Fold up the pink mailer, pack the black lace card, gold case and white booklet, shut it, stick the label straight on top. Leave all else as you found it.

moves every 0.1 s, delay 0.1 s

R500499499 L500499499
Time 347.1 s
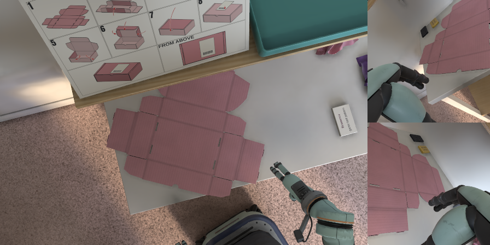C585 R569745234500600500447500585081t513490603i518589604m503590605e616747170 L506745182500600500554500416080t513510603i518411604m503410605e531748109

Lt500501500i500498500
Lt500507497i500492496m500495498
R501498499 Lt500513493i500486493m500489494
Lt499517489i500482488m500482489
Lt499515489i500485489m500487490
Lt499510491i500490491m500491492
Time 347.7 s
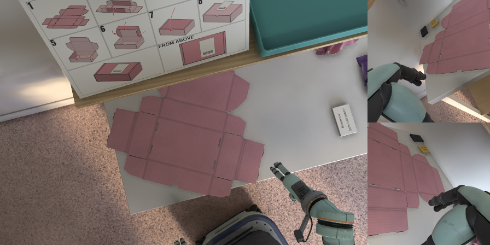C585 R569745234500600500447500585081t513490603i518589604m503590605e616747170 L505745182500600500554500416080t513521598i518400599m503401600e531748109

Li500494493m500494494
Lt499502498i500497496
Lt500501499m500497498
Rt500499500i500502500 Lt501500500
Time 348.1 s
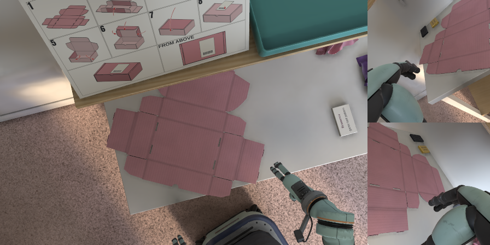C585 R569745234500600500447500585081t513490603i518589604m503590605e616747170 L505745182500600500554500416080t512531589i518390590m503391591e531748109

Rt500493497i500508496m500505498
Rt499487493i500515491m500512493
Rt500482488i500518488m500515490
Rt499485489i500517488m500514490
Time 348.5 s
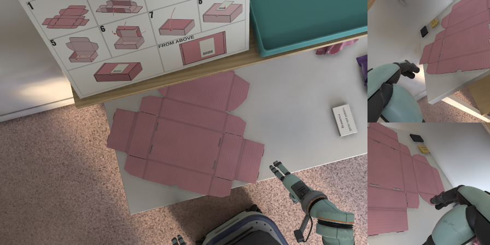C585 R569745234500600500447500585081t512481599i518596601m503597602e616747170 L505745182500600500554500416080t513531589i518390590m503389591e531748109

Rt499490492i500510491m500512491
Rm500507494
Rt500498498
hold
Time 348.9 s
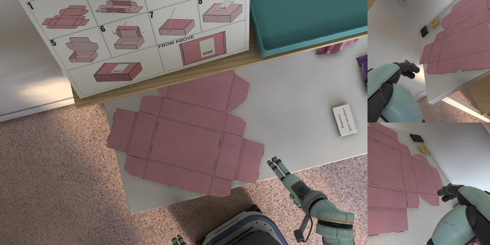C585 R569745234500600500447500585081t511469590i518610590m503610591e616747170 L505745182500600500554500416080t513531589i518390590m503389591e531748109

Rt500500499 B499504495
B498516481
Rt501500499 B497530464
L495499495 B496542449
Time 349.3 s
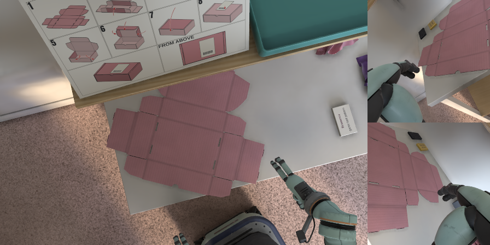C585 R572746233500600499450500587081t511469589i518610590m503610591e615747167 L506744184499600499550500414080t513531589i518390590m503389591e529748108

B496549440
B496551438
B496548442
B497540452
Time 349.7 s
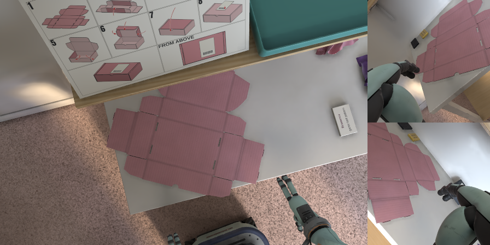C585 R572744219500600500466500594081t513469589i518610590m503610591e606747150 L499744183500600500534500406080t513531589i518390590m503389591e511748106

B498528466
B499513484
hold
hold
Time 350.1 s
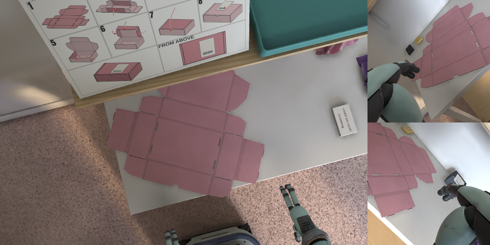C585 R573745215501600500475500597081t513469589i518610590m503610591e599747139 L496745184500600500526500403080t513531589i518390590m503389591e500748107

hold
hold
hold
hold
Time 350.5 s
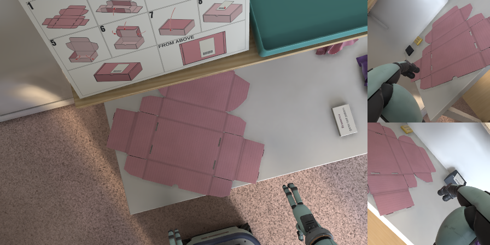C585 R574745215500600500474500597081t513469589i518610590m503610591e599747140 L498744185500600500526500403080t513531589i518390590m503389591e500748106

hold
hold
R500496506500500502500t500501502i500497503m500499502e505498510 L501498503500503501500
R498492515499500504500t500507507i500491507m500493506e511496521 L500497507501506501500e484499507
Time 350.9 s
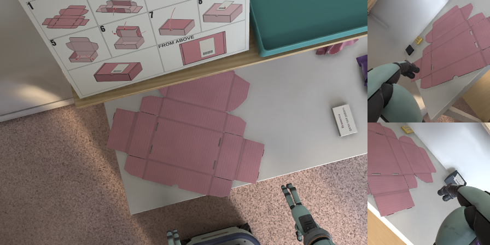C585 R574745215500600500474500597081t513469589i518610590m503610591e599747140 L497744185500600500525500403080t513531589i518390590m503389591e500748106

R496487527499500507500t500511509i500486510m500488509e518491535 L499496513501510502500e471498512
R494482536498500510500t500511508i500485510m500487509e526485544 L497496518502514502500e463495517
R494480542498500512500t500508505i500486508m500488508e530479548 L497495521502517503500e455491519
R494479545498500512500i500493504m500489507e528474547 L498495522502518503500e451486521
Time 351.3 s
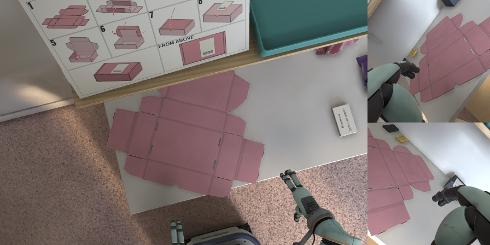C585 R571739228488599497474500597081t513479597i518596601m503599600e607743154 L497743192496600502508502400080t513531589i518390590m503389591e489747111

R495478545498500512500t500503502i500495503m500495503e514473541 L498494522502518503500e460485519
R495477545498500513500t500504502m500495502 L497494521502518503500
R493477545498500513500t500506504 L497494521502518502500
R493479545499500513500t500503501i500496501 L497495522502517502500
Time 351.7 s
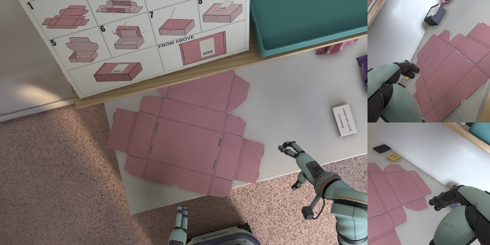C585 R568730249470595492474500597081t513484601i518589604m503591605e613731173 L495742202492600505480504402080t513531589i518390590m503389591e472741120

R494480543499500512500t500514503i500490502m500493501 L497495522502517503500
R494481540499501511500t500504501i500502499m500500501 L498494522503518503500
R495485530500501509500m500501500 L498494522503518503500
R497489519500500506500 L497494522502518503500
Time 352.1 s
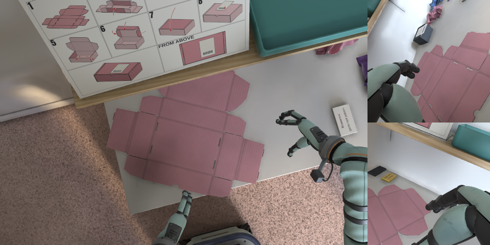C585 R564722268454588488474499597079t513492603i517581607m503587606e609718186 L494740213489599511454505411080t513531589i518390590m503389591e465734128

R499493509t500498500 L497494521502517503500
L498494521503517503500
L498494522503518503500
L497494522502518503500
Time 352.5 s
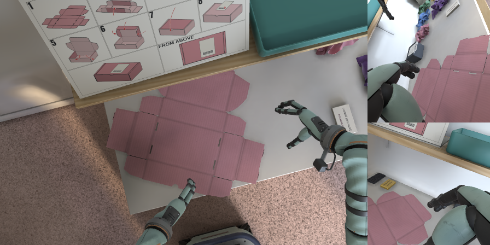C585 R563721272451586488474499597081t513490603i517585605m503590605e608713189 L493738223488598517431504427080t513531589i518390590m503389591e462727136

L497495522502517503500
L497495522502517503500
L498494521502517503500
L498494518502516503500
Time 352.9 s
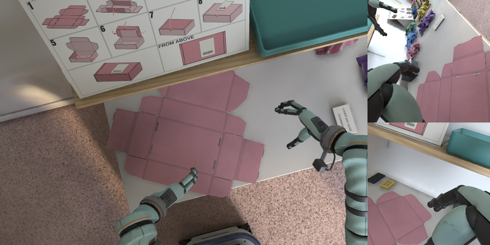C585 R563721272451587488474498597081t512490603i517586605m503590605e608713189 L491737234489597522414502449080t513531589i518390590m503389591e463719146

L498496513502512503500
L499497508502507502500
L500497503501503501500
hold
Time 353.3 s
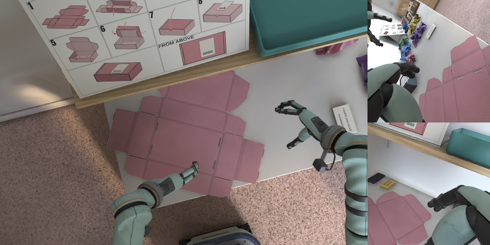C585 R563721272451587488474498597081t512490603i518586605m503590605e608713189 L491736240490596526407500463080t513531589i518390590m503389591e465712152

hold
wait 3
R500497498 L499498498
hold
R500497498 L500498498
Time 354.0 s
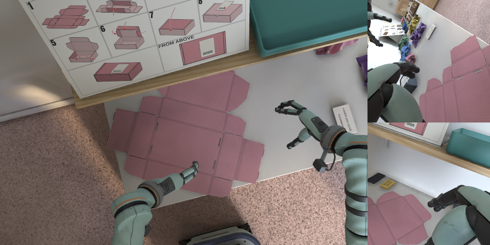C585 R563720271451587488474498597081t512490603i518586605m503590605e608713189 L491735240490596526407500463080t513531589i518390590m503389591e465711153

hold
hold
hold
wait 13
R500499498
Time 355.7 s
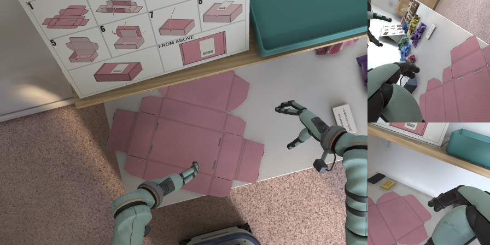C585 R563720271451587488474498597081t512490603i518587605m503590605e608713189 L491735240490596526407500463080t513531589i518390590m503389591e465711153

R500502498e500503501 L500502498e501503502
R500508499e502509502 L500508498e499508502
R500514499e504515503 L500513499e496514503
R500518499e505520504 L500518500e494518503
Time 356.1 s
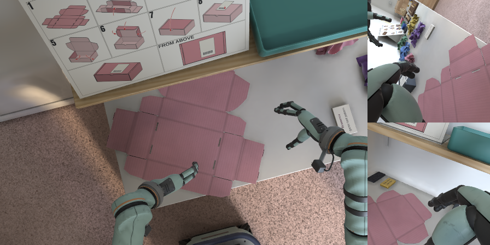C585 R564723271451587489474498597081t512490603i518587605m503590605e608715189 L491738239490596525407500463080t513531589i518390590m503389591e465713153

R500522500e505523504 L500522500e494521503
R500523500e505524503 L499524499e494522502
R500520499e504523504 L500521498e495521503
R500518498499500500500e503522504 L500518498e495521504
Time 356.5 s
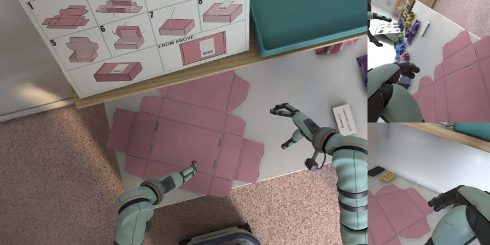C585 R563734272451587488474498597081t512490603i518588605m503590605e611725190 L491749240489596525407500463080t513531589i518390590m503389591e462723153

R500518498e504522505 L500518498499500500500e495520504
R500519499e504523504 L500519499e495521504
R500517499e504523505 L500517500e494521504
R500518499e504524505 L500517499e493522504
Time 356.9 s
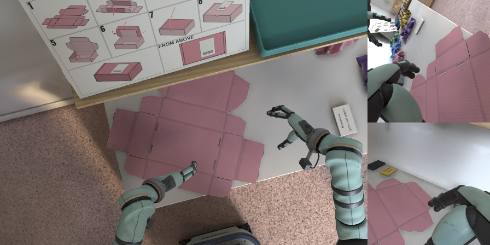C585 R563744272451587488474499597081t512490603i518588605m503590605e613736191 L491759240489596524407499463080t513531589i518390590m503389591e459733154

R500519499e505524505 L500519498e493523504
R500519498e505524505 L500519499e493522504
R500519498e505524505 L500519499e493522504
R500518499e506523506 L500519499e492522504
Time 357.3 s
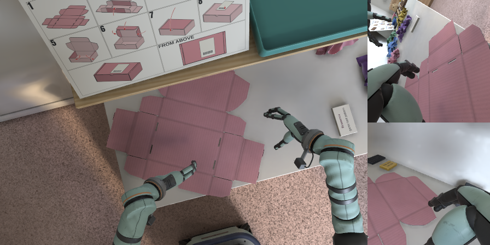C585 R563753271451587488474499597081t512490603i518588605m503590605e616747193 L491768240489596525407499463080t513531589i518390590m503389591e455743155

R500517499e506523507 L500518499e492521505
R500518499e507523506 L500518499e491521505
R500517498e508522507 L500517499e491521505
R500516498e509522507 L500517498e490521505
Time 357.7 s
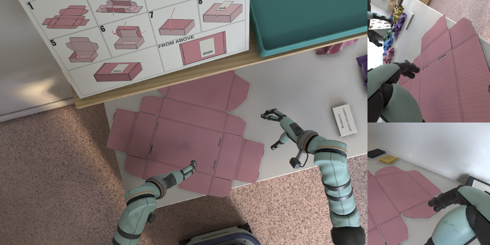C585 R563762272452587488475499597081t512490603i518588605m503590605e619758195 L491777240489596525407499463080t513531589i518390590m503389591e451753156

R500516499e510521508 L500516498e489520505
R500514499e512519509 L500514499e488518506
R500510498501500500500e513517510 L500511499e488516508
R500504498e512509508 L500505499501500499500e489508506
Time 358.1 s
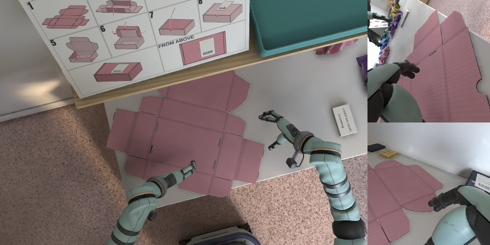C585 R563770271452587488475499597081t512490603i518588605m503590605e624768199 L491785240489596525407499463080t513531589i518390590m503389591e445762159

Re509498505 L500499498e493499503
R501496498
R501498497
hold
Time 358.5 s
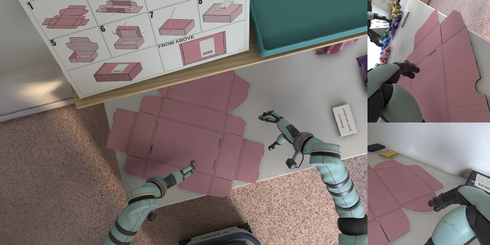C585 R564770271452587489475498597081t512490603i518588605m503590605e629769201 L491784239490596526407500463080t513531589i518390590m503389591e441763160

hold
hold
hold
hold
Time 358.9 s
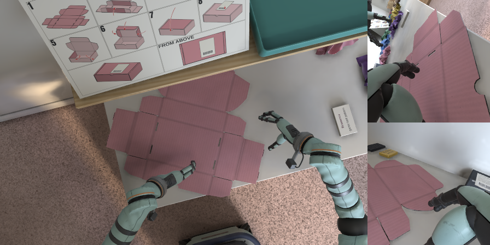C585 R563770271451587489475499597081t512490603i518588605m503590605e629769201 L491785240490596526407500463080t513531589i518390590m503389591e442763160

L500499499
hold
hold
hold
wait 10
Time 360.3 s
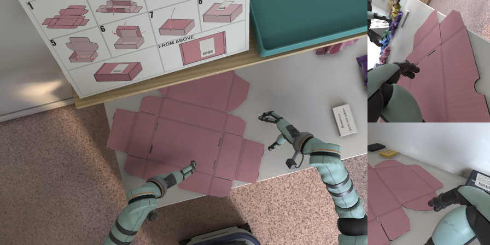C585 R563770271451587488475499597081t512490603i518588605m503590605e629769201 L491785240490596526407500463080t513531589i518390590m503389591e442763160

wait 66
L502500507
L504503516
L507506529500501501500
L509509539
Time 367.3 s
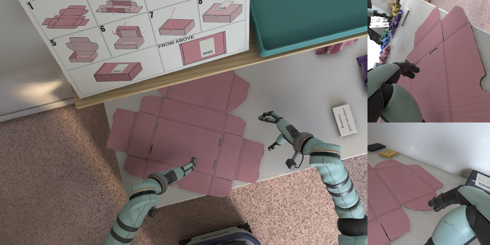C585 R563770271452587489475499597081t512490603i518588605m503590605e629769201 L492786243490596525407500463080t513531589i518390590m503389591e444763162

L509513538
L508517531
L505518519
L502516508
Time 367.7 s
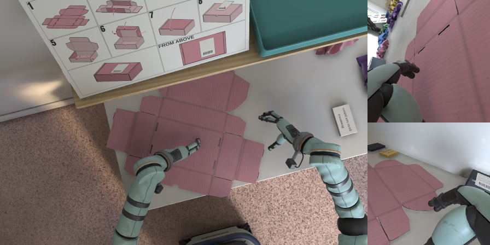C585 R564770271451587488475499597081t512490603i518588605m503590605e629769201 L495793260490596525407499464080t513531589i518390590m503389591e457760173

L501511502
L500506499t500500499
hold
L499505500
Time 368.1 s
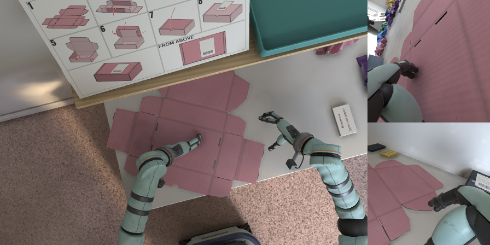C585 R564770271451587489474498597081t512490603i518588605m503590605e629769201 L496797262490596526407500464080t512531589i517389589m502389590e461761174

Li502502502
Lt502500501m501501501
hold
Lt502500501i502503502
R500499501 Lt502500501i502503503m501501501
hold
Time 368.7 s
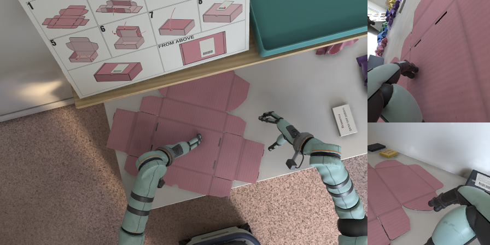C585 R564770271451587489474498597081t512490603i518588605m503590605e629769201 L496797262490596526407500464080t512532588i517389589m503389590e461761174

Li502503503m502501501
R499499500
Li502504503
Lt501499501
Lm501501501
Li502504503
Lt502499501
Li502505503
L500506499
hold
L500507497
L502509493499498501500i502505504
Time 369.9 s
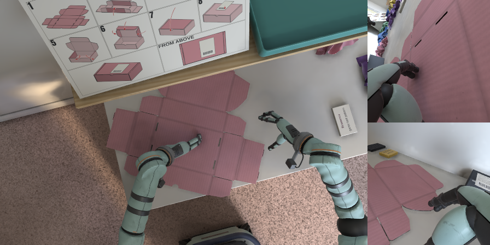C585 R563770271451587489474498597081t512490603i518588605m503590605e628769201 L496797262491596526407501464080t512531589i518389589m504389591e461761174

L506509487499497501500
L510509480499495501500t506500501
L512509475499494502500t508500501
L514509471499493502500t509500501i505506505
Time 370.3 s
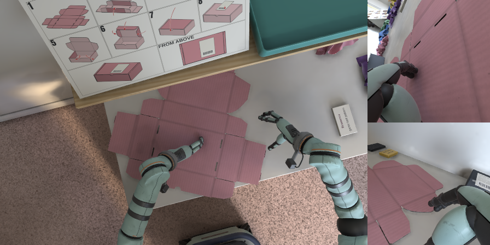C585 R563770271451587489474499597081t512490603i518588605m503590605e628769201 L498797258490596526409501459080t508531589i515389589m503388590e458764171

L514509470499492501500t511500501i506506505m502503502
L514509470498492501500t511500501
L515509470498491501500t513500501i507507505m502504502
L515509470498489501500t513500501i507507506m502504503
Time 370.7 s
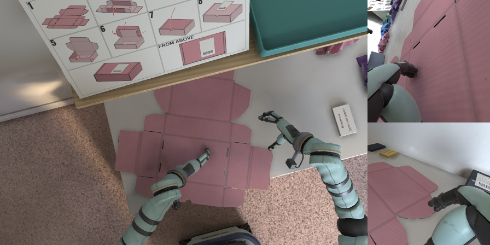C585 R563770271451587489474498597081t512490603i518588605m503590605e628769201 L505797246486596525414501449080t508531588i515389589m503388590e453770164

L515509470498488501500i508508506m502505503
L515509470498487501500t513499501m502505503
L515509471498487501500i508509506e509519488
L514510472498487501500t513499501i508509506
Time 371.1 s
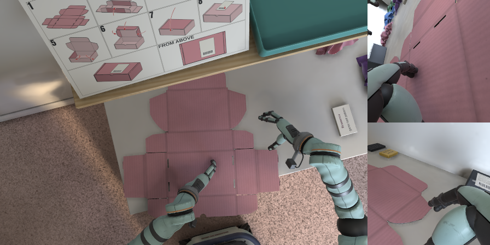C585 R563770271451587489474498597081t512490603i518588605m503590605e628769201 L511797234482596522425501434080t511531588i516389589m504388590e453775159

L512510475499489501500m502506503
L509509481499492501500i508509506
L505509488498495501500t513499501i509510506m501506504
hold
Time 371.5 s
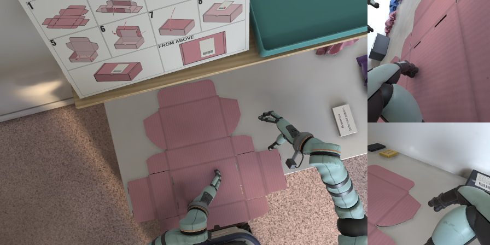C585 R563770271451587489474498597081t512490603i518588605m503590605e628769201 L516797225479596519437501423080t512532588i517389589m504388590e457780156

Lm500506504
hold
Lt512498501i508510506
Lm500507503
Lm499507504
Lt512498502i508510507
hold
Li508511507
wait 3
L500510496m499507503
hold
Lt512497502i509511507
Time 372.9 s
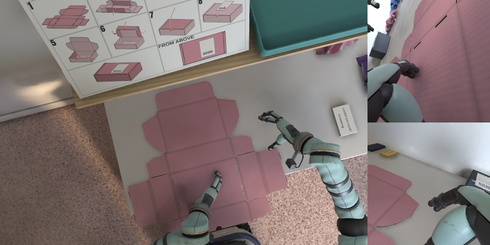C585 R563770271451587489475498597081t512490603i518588605m503590605e628769201 L517797224479596518438501422080t513532588i517389589m503390591e457781156

hold
hold
Li509512507
Lm501505503
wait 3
Li508512508
Lt512497503
Li508513508m501504503
hold
hold
R500502504500501503500 L501509497501500502500
R500505510500503506500 L501508497505500503500
R500510517499506509500 L500506496509500504500t512496502
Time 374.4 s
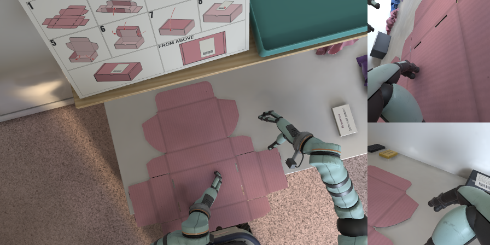C585 R563771272450586489475498597081t512490603i518588605m503590605e628769201 L517797224479596519438502422080t513532589i518390590m503390592e457781156

R499514522499507513500 L500505496514500504500m500501500
R499517526499508515500 L500505497516500504500t513496503m500497498
R498518527499509516500 L500505497516500503500m500496497
R494521526499510516500 L500505498512500502500i504509505
